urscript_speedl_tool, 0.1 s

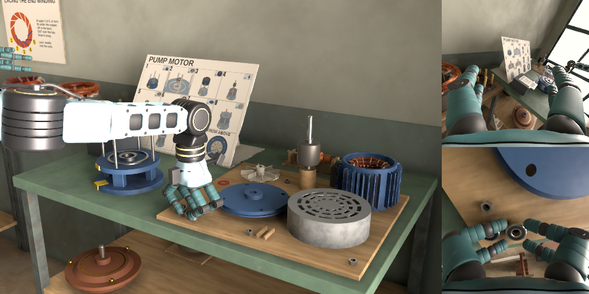R -66 462 909, 0 100 0, 69 0 -72, 20, tips 19 -18 109, 19 18 109, -19 19 109, -19 -19 109. L -628 208 1487, 100 7 -1, 1 -31 -95, 112, tips 19 66 131, 19 -66 131, -19 -66 131, -19 66 131. Base. Camera 472, 0 32 95, 100 1 0

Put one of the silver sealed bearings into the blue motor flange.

speedl(in_tool([-0.004, -0.001, 0.009, 0.00, 0.00, 0.00]), a=5) # right
rq_move(209) # right
set_thumb([0.000, 0.000, 0.000]) # right
set_index([0.000, 0.000, 0.000]) # right
set_middle([0.000, 0.000, 0.000]) # right
set_ring([0.000, 0.000, 0.000]) # right
speedl(in_tool([0.000, 0.000, 0.000, 0.00, 0.00, 0.00]), a=5) # left
rq_move(0) # left
set_thumb([0.000, 0.000, 0.000]) # left
set_index([0.000, 0.000, 0.000]) # left
set_middle([0.000, 0.000, 0.000]) # left
set_ring([0.000, 0.000, 0.000]) # left
set_base([0.000, 0.000, 0.00])
